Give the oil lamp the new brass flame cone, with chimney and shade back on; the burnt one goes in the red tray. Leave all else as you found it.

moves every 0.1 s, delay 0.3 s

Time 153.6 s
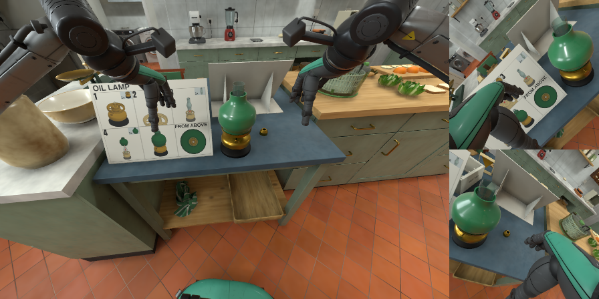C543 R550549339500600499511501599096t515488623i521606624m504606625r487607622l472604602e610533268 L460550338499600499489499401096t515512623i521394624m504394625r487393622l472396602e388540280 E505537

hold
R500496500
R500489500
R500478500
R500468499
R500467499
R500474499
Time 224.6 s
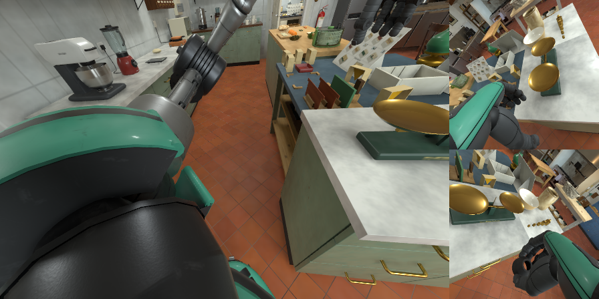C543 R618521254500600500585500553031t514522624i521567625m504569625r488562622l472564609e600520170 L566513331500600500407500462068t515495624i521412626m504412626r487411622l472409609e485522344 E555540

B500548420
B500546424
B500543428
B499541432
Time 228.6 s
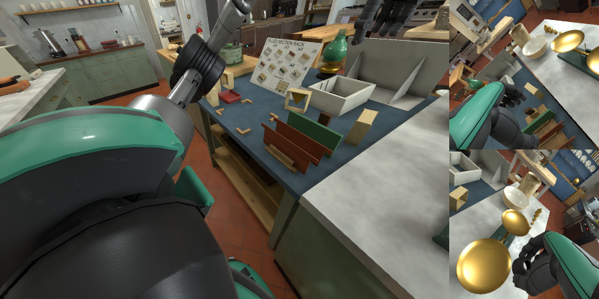C543 R618521254500600500585500553031t515522624i521567625m504569625r488562622l472564609e600520170 L566513331500600500407500462068t515495624i521412626m504412626r487411622l472409609e484522344 E555540

B512579510
B512579509
B512578509
B512578509
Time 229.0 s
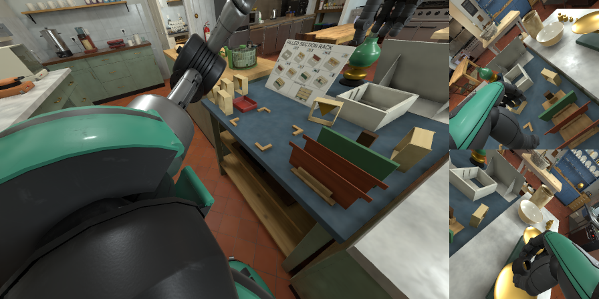C543 R618521254500600500585500553031t515522624i521567625m504569625r488562622l472564609e600520170 L566513331500600500407500462068t515495624i521412626m504412626r487411622l472409609e484522344 E555540

B512577510
B512576510
B512574509
B511572509
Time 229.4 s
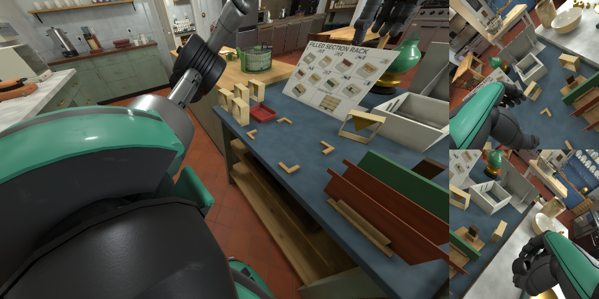C543 R618521254500600500585500553031t515522624i521567625m504569625r488562622l472564609e600520170 L566513331500600500407500462068t515495624i521412626m504412626r487411622l472409609e484522344 E555540

B511570509
B510568509
B510565508
B510563508
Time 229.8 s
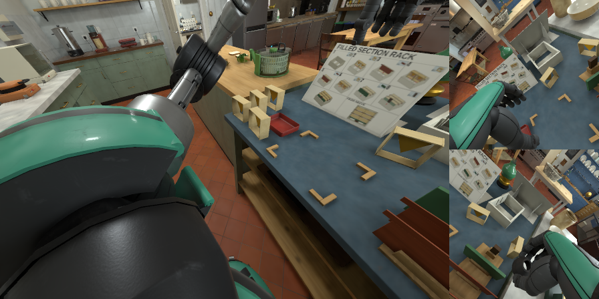C543 R618521254500600500585500553031t515522624i521567625m504569625r488562622l472564609e600520170 L566513331500600500407500462068t515495624i521412626m504412626r487411622l472409609e484522343 E555540

B510560507
B509556507
B508552506
B508549506
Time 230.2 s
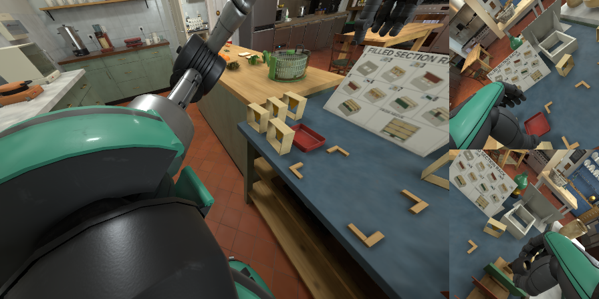C543 R618521254500600500585500553031t515522624i521567625m504569625r488562622l472564609e600520170 L566513331500600500407500462068t515495624i521412626m504412626r487411622l472409609e484522344 E555540

B507546506
B506541505
B506537504
B506533504
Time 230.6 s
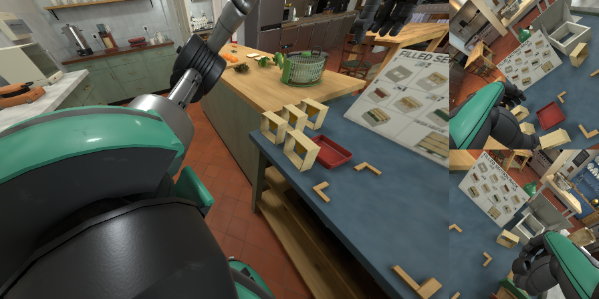C543 R618521254500600500585500553031t515522624i521567625m504569625r488562622l472564609e600520170 L566513331500600500407500462068t515495624i521412626m504412626r487411622l472409609e484522344 E555540

B505529504
B504524503
B503520503
B502516502
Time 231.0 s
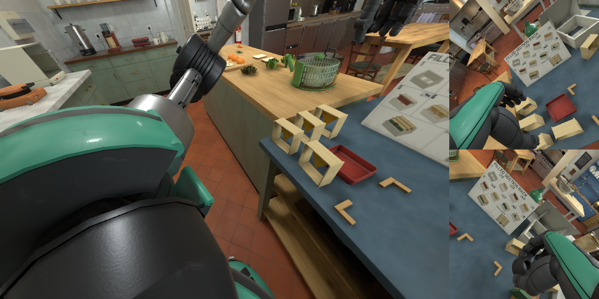C543 R618521254500600500585500553031t515522624i521567625m504569625r488562622l472564609e600520170 L566513331500600500407500462068t515495624i521412626m504412626r487411622l472409609e484522344 E555540

B501511501
B501506501
hold
hold
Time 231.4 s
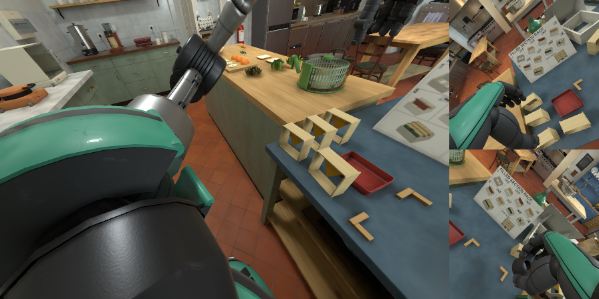C543 R618521254500600500585500553031t515522624i521567625m504569625r488562622l472564609e600520170 L566513331500600500407500462068t515495624i521412626m504412626r487411622l472409609e484522343 E555540

hold
hold
hold
E498500
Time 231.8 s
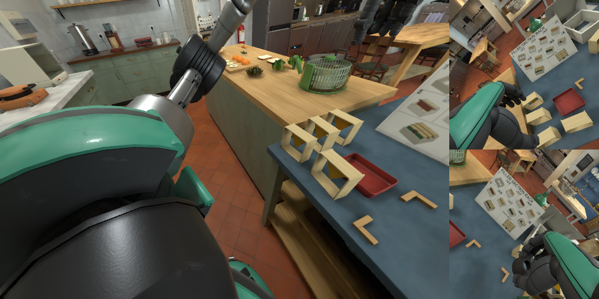C543 R618521254500600500585500553031t515522624i521567625m504569625r488562622l472564609e600520170 L566513331500600500407500462068t515495624i521412626m504412626r487411622l472409609e484522344 E555540

E485499
E458496
E423492
E391488
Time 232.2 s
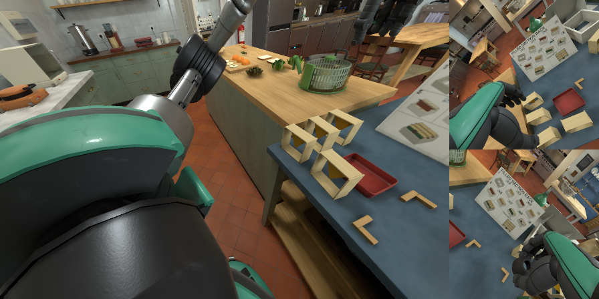C543 R618521254500600500585500553031t515522624i521567625m504569625r488562622l472564609e600520170 L566513331500600500407500462068t515495624i521412626m504412626r487411622l472409609e484522344 E555540

E368485
E360484
E367485
E390488
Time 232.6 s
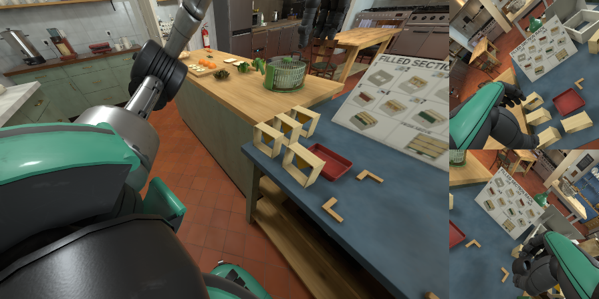C543 R608521282500600500569500572031t515522624i521567625m504569625r488562622l472564609e611520196 L538513344500600500420500441068t515495624i521412626m504412626r487411622l472409609e456522336 E541538

E425492
hold
hold
hold
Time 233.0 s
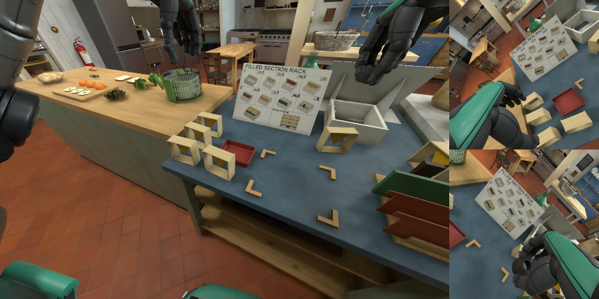C541 R564522330500600500521500598031t515522624i521567625m504569625r488562622l472564609e611521259 L472514347500600500463500407068t515495624i521412626m504412626r487411622l472409609e406523297 E509535

hold
hold
hold
R499500500
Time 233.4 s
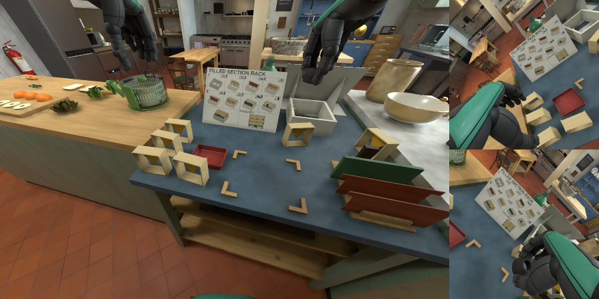C540 R549522338500600500507500600031t515522624i521567625m504569625r488562622l472564609e606521274 L455514342500600500476500403068t515495624i521412626m504412626r487411622l472409609e397523284 E501534

R495503501500499500500
R489508503500497500500
R478517507500493500500
R468525511500491500500
R460530514500489500500
R457532515500488500500
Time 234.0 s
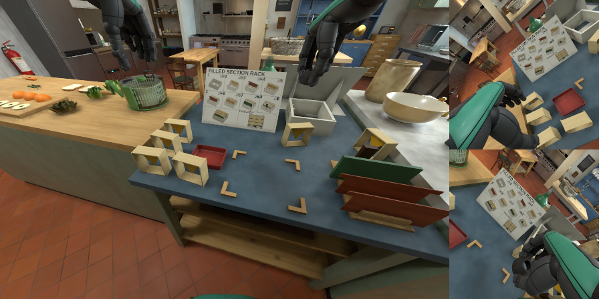C540 R548523339500600500506500600031t515522624i521567625m504569625r488562622l472564609e605521275 L455514342500600500476500403068t515495624i521412626m504412626r487411622l472409609e397523284 E501534

R455534515500487500500
R455534515501487500500
R455534514501487500500
R455534514501487501500
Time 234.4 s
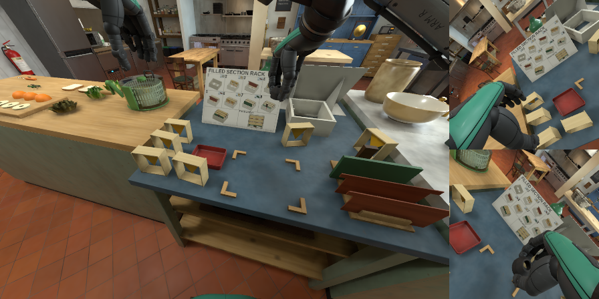C540 R532535344500600499490501600031t515522624i521567625m504569625r488562622l472564609e599526281 L455514342500600500476500403068t515495624i521412626m504412626r487411622l472409609e397523283 E501534

R455534515501487501500
R456535515501487500500
R456535515501488500500
R458536514501488501500
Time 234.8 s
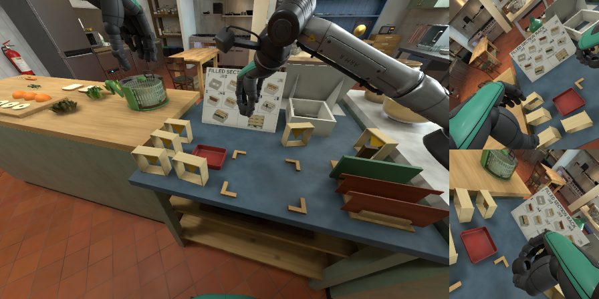C540 R514549351500600500472500596031t515522624i521567625m504569625r488562622l472564609e590531288 L455514342500600500476500403068t515495624i521412626m504412626r487411622l472409609e397523284 E501534

R461540513501489501500
R466544512501490500500
R472549510500492500500
R478551509501494501500
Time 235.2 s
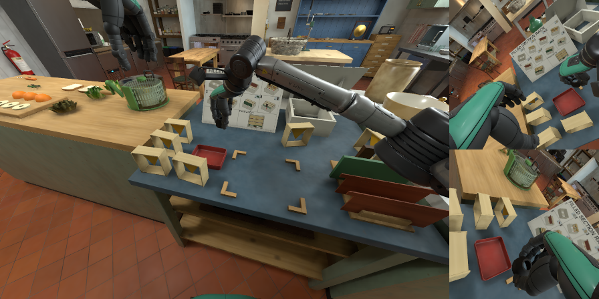C540 R496564357500600500455501589031t515522624i521567625m504569625r488562622l472564609e577536293 L455514342500600500476500403068t515495624i521412626m504412626r487411622l472409609e397523284 E501534

R485551506501496501500
R492547503
R497535502501499500500
R499522501
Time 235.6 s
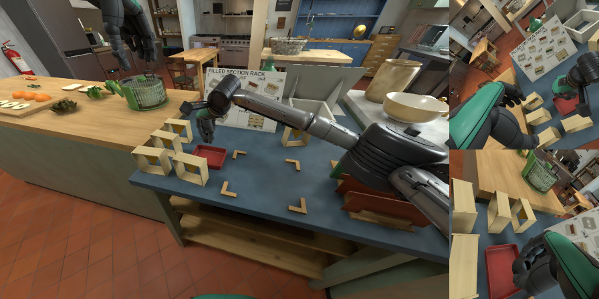C540 R484583361500600499445501583031t515522624i521567625m504569625r488562622l472564609e568544295 L455514342500600500476500403068t515495624i521412626m504412626r487411622l472409609e397523284 E501534

R500510500
hold
hold
R500499500
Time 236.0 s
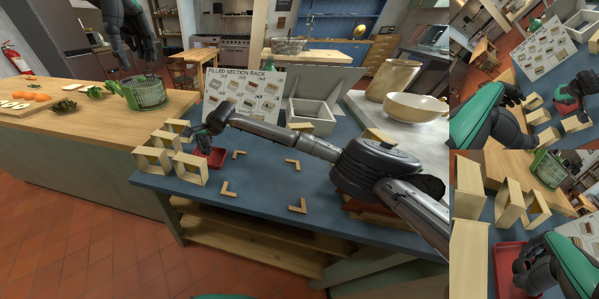C540 R481598363500600500443500582031t515522624i521567625m504569625r488562622l472564609e565550294 L455514342500600500476500403068t515495624i521412626m504412626r487411622l472409609e397523283 E501534

R500500500
R500504500
R500510500
R500517500
R500522500
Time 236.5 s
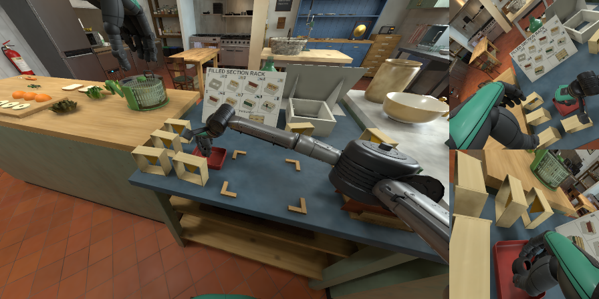C540 R481599362500600500443500582031t515522624i521567625m504569625r488562622l472564609e565551294 L455514342500600500476500403068t515495624i521412626m504412626r487411622l472409609e397523284 E501534

R500520500
R500515500t501514497i500492498m500494498
R500507500t500505499i500497499m500498499
R500504500t500499500i500501500m500501500r500501500l500501500
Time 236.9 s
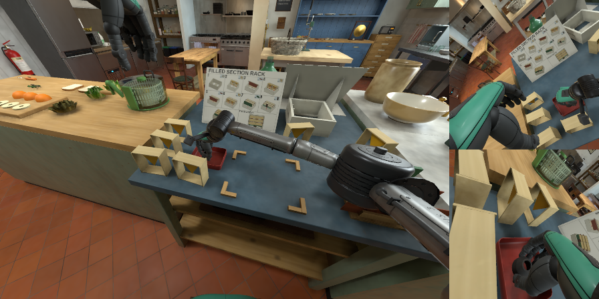C540 R481606362500600500443500582031t515522624i521567625m504569625r488562622l472564609e564554294 L455514342500600500476500403068t515495624i521412626m504412626r487411622l472409609e397523284 E501534

R501501500t500499500i500501500m500501500r500502500l500502500
Rt500499500i500502500m500502500r500503500l500503500
Rt500498500i500502500m500502500r500503500l500503500
Rt500496500i500505500m500504500r500506500l500506500
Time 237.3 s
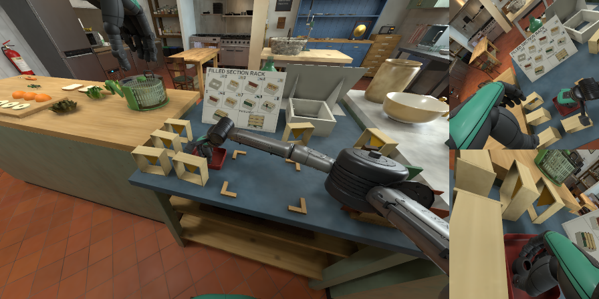C540 R481610363500600500443500582032t515521624i521568625m504569625r488562622l472564609e564555293 L455514342500600500476500403068t515495624i521412626m504412626r487411622l472409609e397523283 E501534

Rt500498500r500510500l500510500
Rr500509500
R500498500t500501500
R500493500
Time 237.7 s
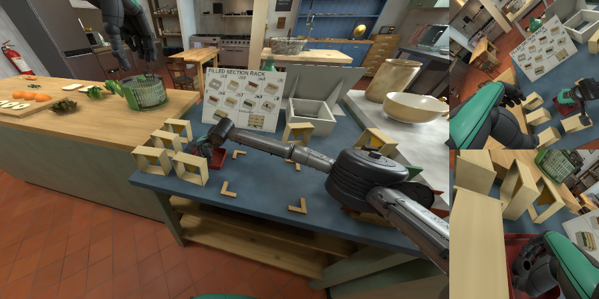C540 R481610363500600500443500582037t515519624i521571625m504572626r488566622l472568609e564555293 L455514342500600500476500403068t515495624i521412626m504412626r487411622l472409609e397523284 E501534

R500486499
R500474499e502493502
R500462499
R500452497
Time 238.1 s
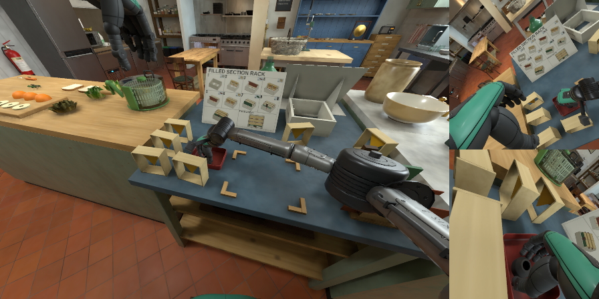C540 R481609363500600500443500582042t515518624i521574625m504575626r488575622l472577609e564555293 L455514342500600500476500403068t515495624i521412626m504412626r487411622l472409609e397523284 E501534

R499447492
R499446485
R499448481
R500454479
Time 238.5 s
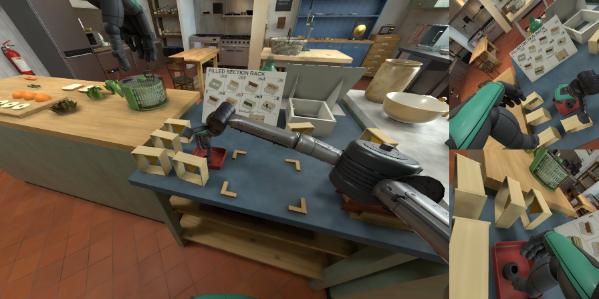C540 R481595362500600501443499582041t515518624i521574625m504575626r488576622l472577609e566550294 L455514342500600500476500403068t515495624i521412626m504412626r487411622l472409609e397523283 E501534

R500461480
R500475484499500500500
R499488488
R499502493
